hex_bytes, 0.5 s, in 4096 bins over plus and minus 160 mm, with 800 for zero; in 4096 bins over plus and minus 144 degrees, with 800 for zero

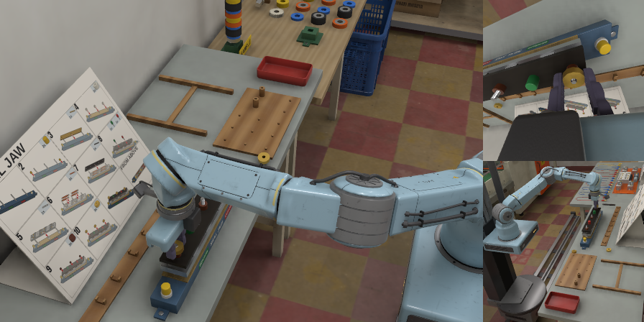R -123 893 788, 0 100 0, -42 0 -91, 27. Base. Camera 1003, 0 66 75, 100 0 0

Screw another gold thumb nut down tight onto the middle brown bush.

7FF80480A7FF805800687800800800
